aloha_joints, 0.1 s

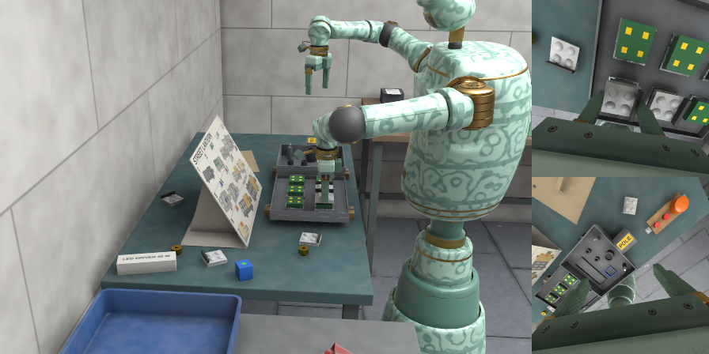R joints 127 71 -113 105 -117 116 -156, 419 -398 309, 1 0 -100, -50 -87 -1, 110. L joints 90 20 -109 106 105 -85 113, 389 53 91, 0 0 -100, 0 -100 0, 55. Torso joints 397. Base. Camera 434 1593 792, 8 -92 -39, -100 -9 0
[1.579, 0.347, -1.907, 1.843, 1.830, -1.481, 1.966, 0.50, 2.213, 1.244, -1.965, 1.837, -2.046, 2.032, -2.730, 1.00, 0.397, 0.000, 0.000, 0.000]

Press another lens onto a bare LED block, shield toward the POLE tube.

[1.567, 0.344, -1.910, 1.834, 1.816, -1.475, 1.963, 0.41, 2.213, 1.244, -1.965, 1.837, -2.046, 2.032, -2.730, 1.00, 0.397, 0.000, 0.000, 0.000]
